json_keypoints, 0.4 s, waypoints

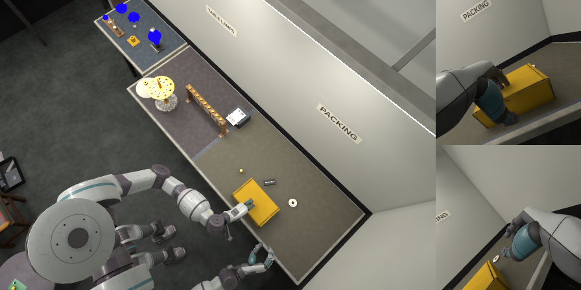R 619 -333 155, 80 57 -21, 61 -77 21, 25, tips 21 35 153, 30 81 155, 6 80 154. L 629 -114 91, 38 -2 -92, -90 -22 -37, 81, tips 21 -7 153, 30 -109 155, 5 -108 154. Base. Camera 427 -227 1711, 14 32 -94, 89 -46 -2
{"right": {"points": [523.3, -401.2, 180.3, 605.1, -315.8, 150.3, 632.2, -350.1, 159.8], "thumb": [21.3, 35.2, 153.4], "index": [30.3, 81.0, 155.0], "middle": [5.8, 79.9, 154.2]}, "left": {"points": [583.1, -112.5, 201.9, 583.2, -125.4, 72.4, 674.4, -103.4, 109.6], "thumb": [20.8, -7.1, 153.0], "index": [29.8, -108.7, 154.9], "middle": [5.5, -108.2, 154.4]}, "base": [0.0, 0.0, 0.000]}

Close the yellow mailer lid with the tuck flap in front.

{"right": {"points": [523.4, -401.3, 180.3, 605.1, -315.7, 150.2, 632.4, -350.3, 159.9], "thumb": [21.2, 35.4, 153.4], "index": [30.2, 81.1, 155.0], "middle": [5.8, 79.3, 154.0]}, "left": {"points": [580.2, -112.6, 188.6, 582.9, -125.2, 59.3, 672.1, -103.6, 97.3], "thumb": [20.9, -7.6, 153.1], "index": [29.8, -108.6, 154.9], "middle": [5.5, -104.8, 154.4]}, "base": [0.0, 0.1, 0.000]}
